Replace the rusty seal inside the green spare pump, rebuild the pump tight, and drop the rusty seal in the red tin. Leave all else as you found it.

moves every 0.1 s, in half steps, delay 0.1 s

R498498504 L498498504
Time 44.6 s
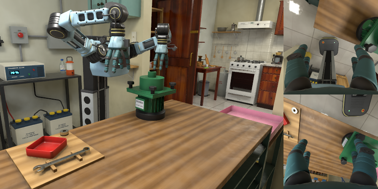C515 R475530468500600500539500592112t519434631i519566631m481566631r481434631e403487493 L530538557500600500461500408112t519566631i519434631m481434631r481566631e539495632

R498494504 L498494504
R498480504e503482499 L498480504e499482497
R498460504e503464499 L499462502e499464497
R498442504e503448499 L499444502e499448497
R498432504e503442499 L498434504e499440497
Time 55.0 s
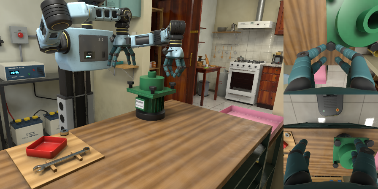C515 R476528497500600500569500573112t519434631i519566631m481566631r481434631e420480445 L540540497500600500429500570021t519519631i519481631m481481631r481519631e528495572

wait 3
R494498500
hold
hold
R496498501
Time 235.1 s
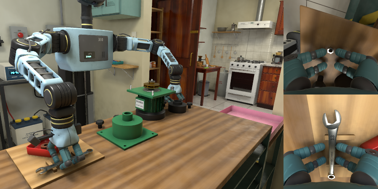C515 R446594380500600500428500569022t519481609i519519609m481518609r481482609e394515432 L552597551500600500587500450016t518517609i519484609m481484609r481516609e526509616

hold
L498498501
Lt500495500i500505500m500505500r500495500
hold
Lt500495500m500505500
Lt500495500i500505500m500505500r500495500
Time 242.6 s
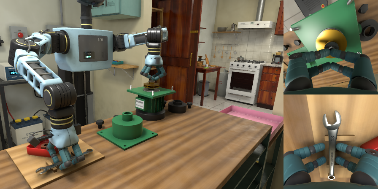C515 R446594380500600500428500569022t519481609i519519609m481518609r481482609e394515432 L515549493500600500592500538000t518506607i519492608m481494608r481506608e526491569

Lt500510502i500493501m500489501r500511501
L503498503t500508502i500494501r500508501
Lt500503501r500504501
L500502503m500499500r500501500
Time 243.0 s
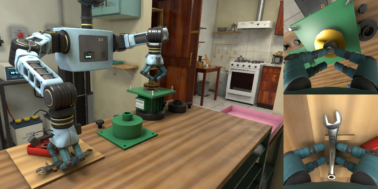C515 R446594380500600500428500569022t519481609i519519609m481518609r481482609e394515432 L516549493500600500592500538014t518516609i519485609m481483609r481517609e526491569

L500506503
Lm500501500r500499500
L501504504
Lm500502500
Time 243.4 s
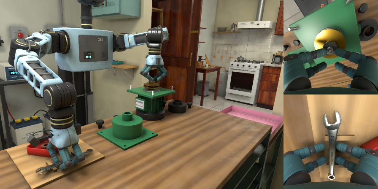C515 R446594380500600500428500569022t519481609i519519609m481518609r481482609e394515432 L516550493500600500593500538016t518516609i519484609m481483609r481517609e526491569

Lm500501500r500499500
L498500504
hold
Lt500497500i500503500m500502500r500498500
Lt500495500i500505500m500505500r500495500
L497500503500500503500t500495500i500505500
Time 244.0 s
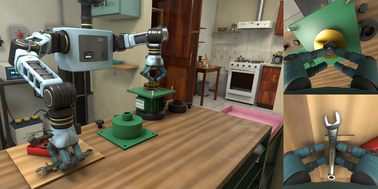C515 R446594380500600500428500569022t519481609i519519609m481518609r481482609e394515432 L516550493500600500593500538013t518515609i519485609m481485609r481515609e526491569

Lt500495500i500500499m500505500r500495500
Lt500500499i500499499m500505500r500495500
L500500503500502500500t500500499m500505500r500495500
L497500503m500505500r500495500
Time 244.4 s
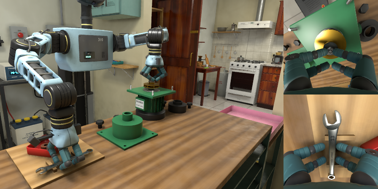C515 R446594380500600500428500569022t519481609i519519609m481518609r481482609e394515432 L516550493499600500593501538009t518511609i519486609m481491609r481509609e526491569

Lt500499500i500501500m500500499r500500499
L497498503500502500500t500497498i500505497m500503497r500498497
Lr500498497
L498498501500504500500t500497498i500504498r500497498
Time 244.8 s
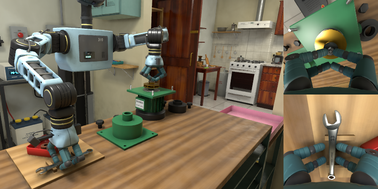C515 R446594380500600500428500569022t519481609i519519609m481518609r481482609e394515432 L515550493500600500593500537007t518511609i519487608m481493608r481507608e526491569

L494500502499526498500
L490500501499560498500
L483502501499600498500t500498500
L477502504500632500500i500502499m500503498r500497498
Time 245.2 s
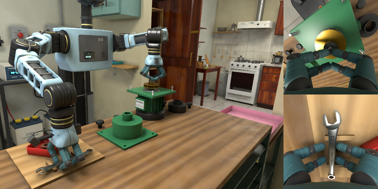C515 R446594380500600500428500569022t519481609i519519609m481518609r481482609e394515432 L515550493500600500598500520004t518510607i519490607m481494608r481507608e526491569

L475502508500652500500t500497499i500503499m500504498r500496498
L475502514498662501500i500504498m500505497r500495497
L477502519498666501500t500496498
L480502522498668501500i500505497m500506496r500494496
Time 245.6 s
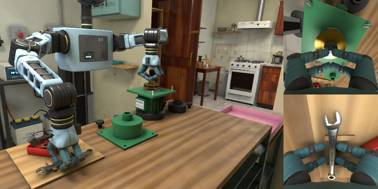C515 R446594380500600500428500569022t519481609i519519609m481518609r481482609e394515432 L511550493500600500583500445004t518510608i519490607m481494608r481506607e527493569

L484502527500668500500i500506497e506508516
L489502530500668500500t500495497i500506496m500507495r500493495e507506520
L496502532500666500500i500507496
L502502530500666500500t500494496i500507495m500508494
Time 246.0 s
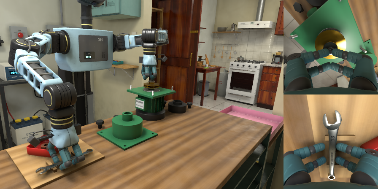C515 R446594380500600500428500569022t519481609i519519609m481518609r481482609e394515432 L509550497500600500509500400003t518510608i519490607m481494607r481506607e528494571

L507502530500666500500i500508495r500492494
L513502528500668500500t500493496
L518502524500668500500
L521502519500668500500
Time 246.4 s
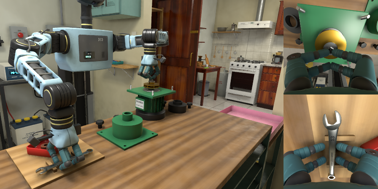C515 R446594380500600500428500569022t519481609i519519609m481518609r481482609e394515432 L510550500500600500428500431003t518509608i519490607m481495607r481505607e529496575

L524504513500666500500e502506509
L526504509500666500500
L525504502500666500500i500509494m500509494r500491494
L526504496500668500500
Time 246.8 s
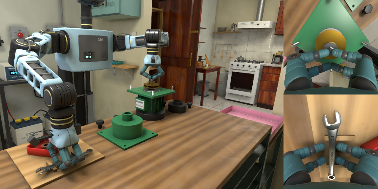C515 R446594380500600500428500569022t519481609i519519609m481518609r481482609e394515432 L514550502500600500401500512003t518509608i519489607m481495607r481505607e529497577

L523504491500668500500
L520504486500668500500
L514504483500656500500
L510504484500640500500
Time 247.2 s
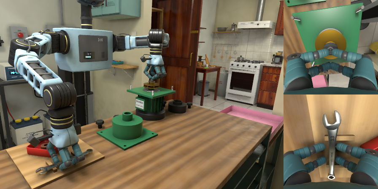C515 R446594380500600500428500569022t519481609i519519609m481518609r481482609e394515432 L517550500499600500447500585003t518509608i519489607m481495608r481505608e529499576

L505504488499604498500
hold
L502504499500530497500
hold
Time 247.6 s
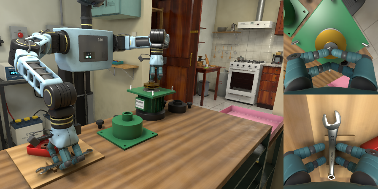C515 R446594380500600500428500569022t519481609i519519609m481518609r481482609e394515432 L518550497499600500498500600003t518509608i519489607m481495608r481505608e529500574

hold
L500504503500500500500
Rt500503500i500498500m500498500r500502500 Lt500494496m500508494r500492494
Rt500505500i500495500m500495500r500505500 L501502504t500497498i500504497m500504497r500496497
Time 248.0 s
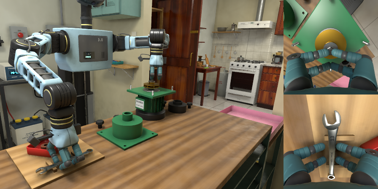C515 R446594380500600500428500569022t519481609i519519609m481518609r481482609e394515432 L518550497500600500501500600003t518509608i519489607m481495608r481505608e529500573

Rt500505500 L501502504500498500500t500501500i500499500m500499500r500501500
Rt500505500i500495500m500495500r500505500 L499500508500468500500t500503500i500497500m500497500r500503500e500492500
Rt500505500i500495500m500495500r500505500 L499500514500426500500t500505500i500495500m500496500r500504500
Rt500500499i500499500m500499500r500505500 L494500521500382500500t500505501m500496500r500504500
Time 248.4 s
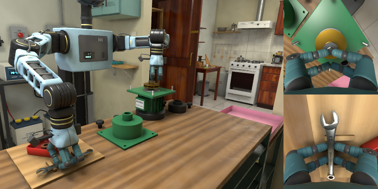C515 R446594380500600500428500569012t519487610i519514609m481514609r481486609e394515432 L518550498499600500494500600006t518510608i519488607m481493608r481507608e529500573

Rt500503497i500494496m500495496r500505496 L489498525500356500500i500499500m500496500r500504500
Rt500508493i500487490m500488490r500511490 L484498524500342500500i500500501m500495500r500505500
Rt500512490i500482484m500482484r500516484 L480498520500336500500m500495500
Rr500516486 L476500515500334500500r500503501e500488506
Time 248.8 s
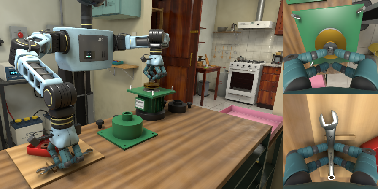C515 R446594380500600500428500569009t519488608i519513609m481512608r481489608e394515432 L517550501500600500428500569012t518514608i519486608m481488608r481512608e529499576

Rt500511492 L475500511500334500500r500502501
R500490503t500510493r500515488 L474500506501334502500i500499501
R498478504 L474498501501334502500
R498462504 L476498494501334502500
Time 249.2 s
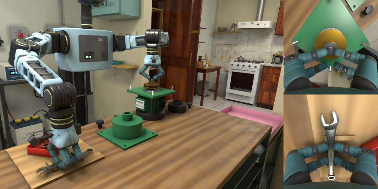C515 R446594380500600500428500569008t519488607i519512608m481512608r481489607e394515432 L513550502500600500401500487013t518514608i519485609m481485609r481514609e529497577

R498448504 L477498488500334500500
R498446504 L481498484500334500500t500501501
R500450503 L486500480500334500500e492484475
R498466504 L492500478500332500500e492486475
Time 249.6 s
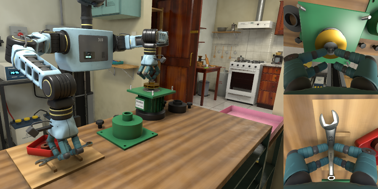C515 R446587380500600500428500570008t519488607i519512608m481512608r481489607e392512431 L510550500500600500448500415014t518515609i519485609m481485609r481515609e529496575

L496500477500332500500e491486474
L502500477500334500500
L507498478500334500500
R500496503 L513498481500334500500
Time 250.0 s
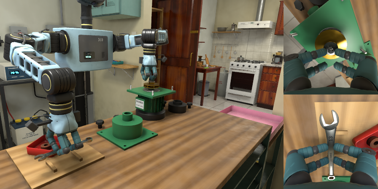C515 R446584380500600500428500569008t519488607i519512608m481512608r481489607e391511431 L509550496500600500534500406014t518515609i519485609m481485609r481515609e527494571

L520498486500334500500
L522500492500334500500
L525500495500334500500
L524500501500338500500e497486500
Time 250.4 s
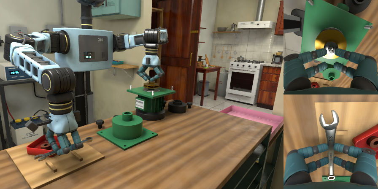C515 R446584380500600500428500569008t519488607i519512608m481512608r481489607e391511431 L512550493499600500595501468014t518515609i519485609m481485609r481515609e527493569

L524500506500344500500
L518500509500378500500
L511500507500424500500
hold
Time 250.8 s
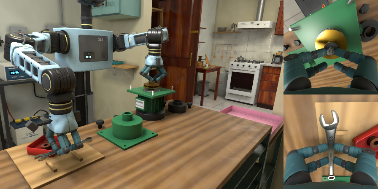C515 R446584380500600500428500569008t519488607i519512608m481512608r481489607e391510431 L515550493500600500590500544014t518515609i519485609m481485609r481515609e526491569

Rt500510494i500483485m500483485
L500500503
hold
hold
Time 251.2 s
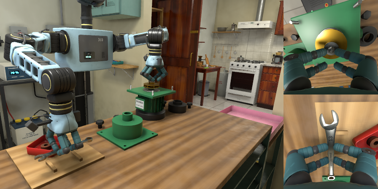C515 R446584380500600500428500569008t519488608i519512608m481512608r481489607e391511431 L516550493500600500585500552014t518515609i519485609m481485609r481515609e526491569

hold
hold
R500496506
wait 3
Lt500495500i500505500m500504501r500495500
L500498503500502500500
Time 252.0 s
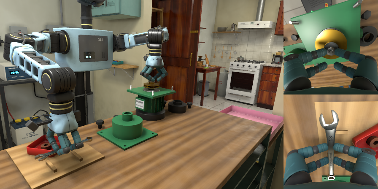C515 R446583380500600500428500569008t519488608i519512608m481512608r481489608e391510431 L516550493500600500585500552014t518515609i519485609m481485609r481515609e526491569

Lt500495500i500505500m500505501r500495500
Lt500501499i500501500m500505500r500495500
L498500504499502498500m500505500r500495500
Li500500499m500505500r500495500
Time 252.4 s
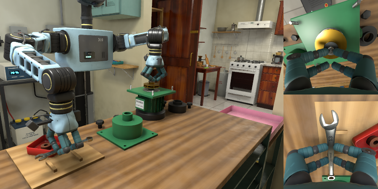C515 R446583380500600500428500569008t519488608i519512608m481512608r481489608e391510431 L516550493499600500586500551009t518513610i519488610m481490609r481509609e526491569

L500500503499502498500t500499499i500501499m500501499r500500499
L498500504500510500500t500496498i500505497m500503497r500498497
L493500501500546500500
L486500499500588500500
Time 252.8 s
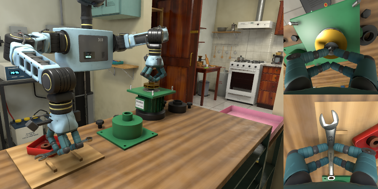C515 R446583380500600500428500569008t519488608i519512608m481512608r481489608e391510431 L516550493500600500587500548007t518512608i519489609m481493608r481507608e526491569

L479500500500626500500
L476502502500648500500r500498499
L475502508500660500500i500502499
L475502514500666500500
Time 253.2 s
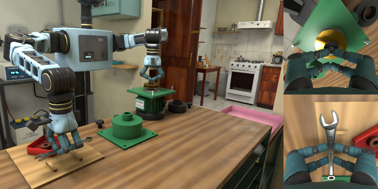C515 R446583380500600500428500569008t519488608i519512608m481512608r481489608e391510431 L513550493500600500599500487005t518511608i519490608m481493608r481506608e526492568

L479502518500666500500
L483502523500666500500e505506512
L486502527500666500500
L491502529500668500500
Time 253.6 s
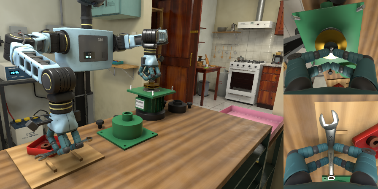C515 R446583380500600500428500569008t519488608i519512608m481512608r481489608e391510431 L510550495500600500552500415005t518511608i519490608m481493608r481506608e527494569

L496502529500668500500
L503502529500668500500
L508502528500666500500
L514502525501666502500
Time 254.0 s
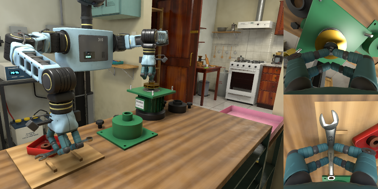C515 R446583380500600500428500569008t519488608i519512608m481512608r481489608e391510431 L509550499501600500466500406005t518511608i519490608m481493608r481506608e528495573

L517502520501666502500
L521502516500668500500e503506513
L523502512500668500500
L525502505500668500500
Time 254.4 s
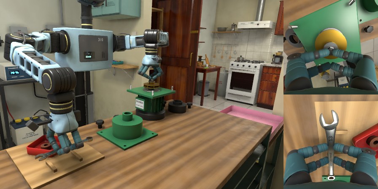C515 R446583380500600500428500569008t519488608i519512608m481512608r481489608e391510431 L512550502500600500405500468005t518511607i519490608m481493608r481506608e529497576

L523502499502666499500
L522502495500666500500
L519502489500666500500
L515502484500666500500
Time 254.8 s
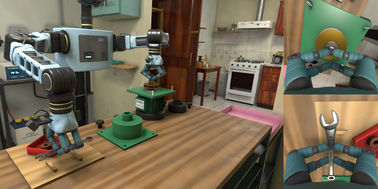C515 R446583380500600500428500569008t519488608i519512608m481512608r481489608e391510431 L516550501500600500415500553005t518511607i519490608m481493608r481506608e530498577

L511502482499660498500e496506477
Rt500509494i500483484m500483484r500515488 L506502482499648498500e495500475
L502502487499606498500
L500502494500562497500
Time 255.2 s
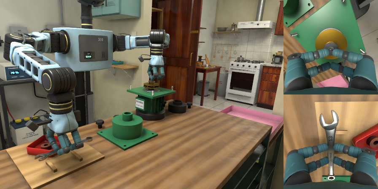C515 R446583380500600500428500569008t519488608i519512608m481512608r481489608e391510431 L518550498499600500483500599005t518511607i519490608m481493608r481506608e529499575

hold
hold
L500502503500502500500
hold
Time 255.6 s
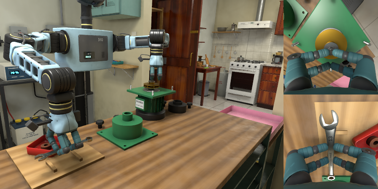C515 R446583380500600500428500569008t519488608i519512608m481512608r481489608e391510431 L518550497500600500501500600005t518511607i519490608m481493608r481506608e529499573

hold
Lt500499500
L500500506500492500500t500499500i500501500m500501500r500499500
L498500513500454500500t500501500i500499500m500499500r500501500
L497498518500410500500t500504500i500497500m500497500r500503500
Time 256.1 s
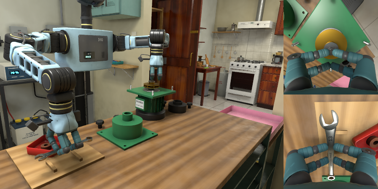C515 R446583380500600500428500569008t519488608i519512608m481512608r481489608e391510431 L518550497500600500500500600004t518511608i519490608m481493608r481506608e529499573

L491498523500372500500i500496500m500496500r500504500
L489498525500350500500
L483498523500340500500m500495500r500505500
L480500520500336500500t500500501i500499501r500505501e501492507
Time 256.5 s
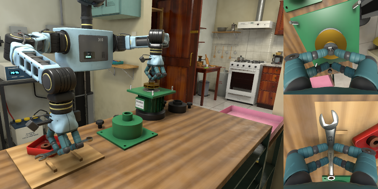C515 R446583380500600500428500569008t519488608i519512608m481512608r481489608e391510431 L517550500500600500439500579012t518514608i519486608m481490608r481510608e529499576

L476500515500334500500t500500501i500499501m500496501e501492507
L475500511500334500500e500490503
L474498504498334501500e498490494
L475498498498334501500
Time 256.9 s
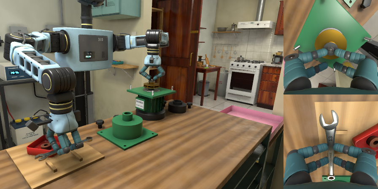C515 R446583380500600500428500569008t519488608i519512608m481512608r481489608e391510431 L514550502500600500400500503013t518515608i519486609m481486609r481514609e529498577

L475498492498334501500
L478500487500334500500
L483500483500334500500
L489500481500334500500e491486471
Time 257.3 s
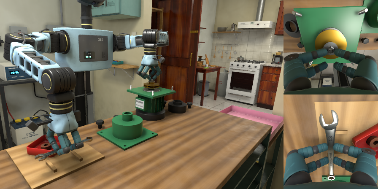C515 R446583380500600500428500569008t519488608i519512608m481512608r481489608e391510431 L510550500500600500435500424013t518515608i519485609m481485609r481514609e529496575

L495498478500334500500
L499498477498334501500
L506498479498332501500
L510498481498334501500
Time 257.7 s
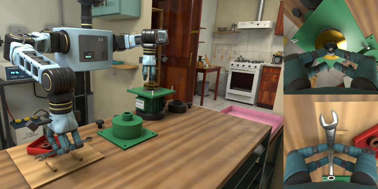C515 R446583380500600500428500569008t519488608i519512608m481512608r481489608e391510431 L509550496500600500519500402013t518515608i519485609m481485609r481514609e528494571

L515500484500334500500
L520500486500334500500
L522500492500334500500
L524498498500334500500e496486495
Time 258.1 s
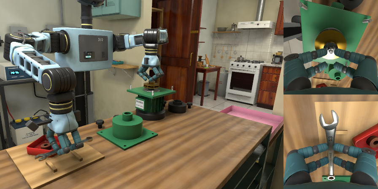C515 R446583380500600500428500569008t519488608i519512608m481512608r481489608e391510431 L512550493500600500588500453013t518515608i519485609m481485609r481514609e527493569

L524498503500338500500
L524500506500350500500
L516500507500392500500
hold
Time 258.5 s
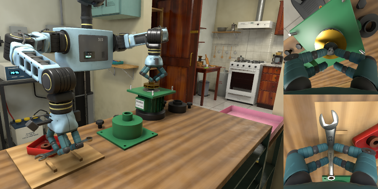C515 R446583380500600500428500569008t519488608i519512608m481512608r481489608e391510431 L515550493500600500593500535013t518515608i519485609m481485609r481514609e526491569

L504502505
hold
hold
hold
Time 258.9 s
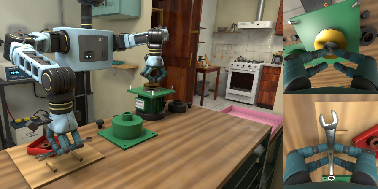C515 R446583380500600500428500569008t519488608i519512608m481512608r481489608e391510431 L516550493500600500586500551013t518515608i519485609m481485609r481514609e527491569

hold
Lt500496500i500505500m500505500r500495500
hold
Lt500496500m500505500
L500498503499502498500t500501500i500499500m500505500r500495500
Lt500501500m500505500r500495500
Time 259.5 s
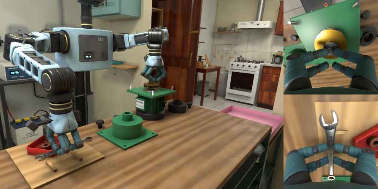C515 R446583380500600500428500569008t519488608i519512608m481512608r481489608e391510431 L516550493500600500586500551008t518512609i519488609m481489609r481510609e527491569

Lm500505500r500495500
L500500503498502501500t500498499i500503498m500501498r500499499
L498500504498510501500t500497498i500506497m500503497r500498497
L493500501500546500500
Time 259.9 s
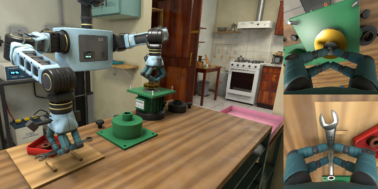C515 R446583380500600500428500569008t519488608i519512608m481512608r481489608e391510431 L516550493500600500586500551010t518513609i519487609m481493610r481507609e527491569

L484500500500588500500
L480500501500626500500i500503499
L477502504500648500500r500498499
L475502508500660500500t500498500i500503499
